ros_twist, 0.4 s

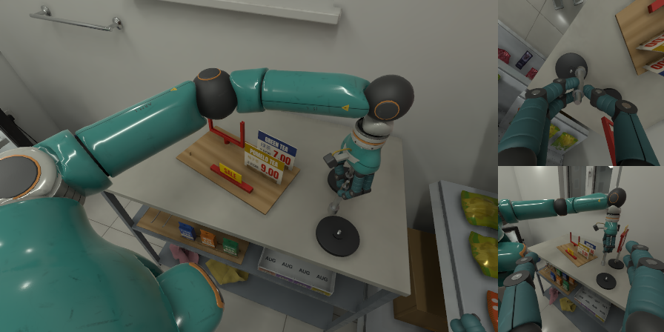R 321 -195 1171, 34 94 -7, 94 -33 8, 126, tips 0 -75 146, 12 74 147, -12 74 147. L 549 33 1025, -1 -1 -100, 29 96 -1, 4, tips 0 11 144, 12 -11 146, -12 -10 146. Base. Camera 177 -114 1487, 38 53 -76, 82 -57 1

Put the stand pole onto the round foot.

right_twist: {linear: {x: 0.000, y: 0.000, z: 0.000}, angular: {x: 0.00, y: 0.00, z: 0.00}}
right_gripper: {position: 0.126}
right_thumb: {thumb_x: 0.000, thumb_y: 0.000, thumb_z: 0.000}
right_index: {index_x: 0.000, index_y: 0.000, index_z: 0.000}
right_middle: {middle_x: 0.000, middle_y: 0.000, middle_z: 0.000}
left_twist: {linear: {x: 0.040, y: -0.099, z: -0.101}, angular: {x: 0.01, y: 0.00, z: 0.49}}
left_gripper: {position: 0.000}
left_thumb: {thumb_x: 0.000, thumb_y: 0.000, thumb_z: 0.000}
left_index: {index_x: 0.000, index_y: 0.000, index_z: 0.000}
left_middle: {middle_x: 0.000, middle_y: 0.000, middle_z: 0.000}
cmd_vel: {linear: {x: 0.000, y: 0.000}, angular: {z: 0.000}}
